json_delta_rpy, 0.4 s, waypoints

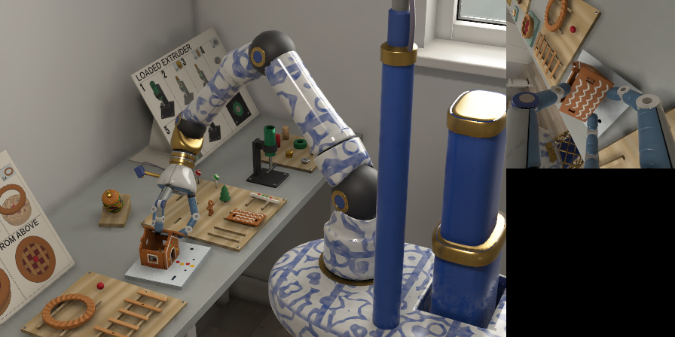R 508 43 58, -9 66 -75, 11 -74 -67, 56, tips 0 -42 146, 27 20 145, -27 19 145. Base. Camera -475 1357 1085, 44 -76 -48, -88 -48 -4

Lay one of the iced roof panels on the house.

{"arm": {"position": {"x": 0.4, "y": 1.8, "z": -3.2}, "rotation": {"roll": 0.0, "pitch": -0.5, "yaw": -0.5}, "grip": 0.39, "thumb": {"thumb_x": 0.0, "thumb_y": -1.2, "thumb_z": 0.1}, "index": {"index_x": 1.0, "index_y": 0.0, "index_z": 0.0}, "middle": {"middle_x": -1.1, "middle_y": 0.0, "middle_z": 0.0}}, "base": {"forward": 0.2, "left": -0.1, "turn_left": 0.0}}
